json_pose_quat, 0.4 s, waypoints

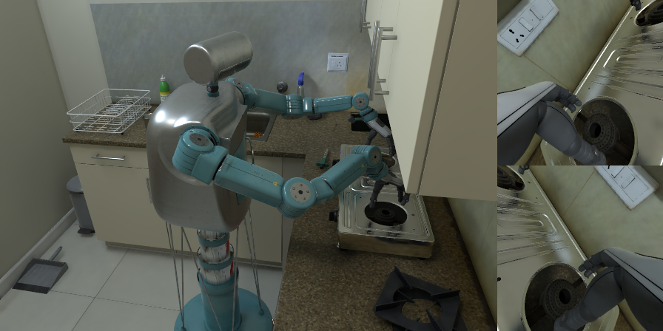R 617 0 991, 0 -1 -100, 93 36 -1, 88, tips 15 -5 124, 22 99 126, 4 98 126. L 626 368 991, 0 0 -100, -91 41 0, 88, tips 15 5 124, 21 -98 125, 4 -98 125. Base. Camera 388 -1131 1762, -18 85 -50, 98 18 -4
{"right": {"position": [0.617, 0.000, 0.991], "rotation": [0.003, 0.567, 0.824, -0.005], "gripper": 0.088, "thumb": [0.015, -0.005, 0.124], "index": [0.022, 0.099, 0.126], "middle": [0.004, 0.098, 0.126]}, "left": {"position": [0.626, 0.368, 0.991], "rotation": [0.002, -0.543, 0.840, 0.001], "gripper": 0.088, "thumb": [0.015, 0.005, 0.124], "index": [0.021, -0.098, 0.125], "middle": [0.004, -0.098, 0.125]}, "base": [0.000, 0.000, 0.000]}

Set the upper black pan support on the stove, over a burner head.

{"right": {"position": [0.616, 0.000, 1.000], "rotation": [0.002, 0.567, 0.824, -0.006], "index": [0.022, 0.098, 0.126]}, "left": {"position": [0.626, 0.368, 1.000], "rotation": [-0.002, -0.543, 0.840, 0.003], "thumb": [0.015, 0.004, 0.124]}}
